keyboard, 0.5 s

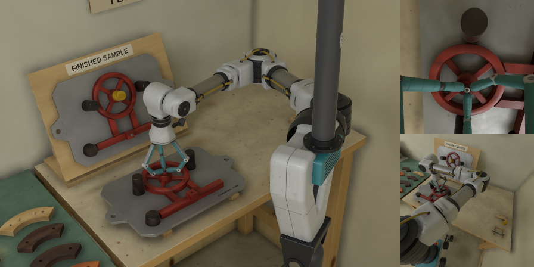R -135 1095 1412, 0 100 0, 24 0 -97, 12, tips 0 -12 167, 11 6 168, -10 6 167. Base. Camera 1141, -1 55 83, 100 2 0

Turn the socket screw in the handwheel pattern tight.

> q60 x10 thumb 0 5 1 index -4 -3 -1 middle 4 -3 0
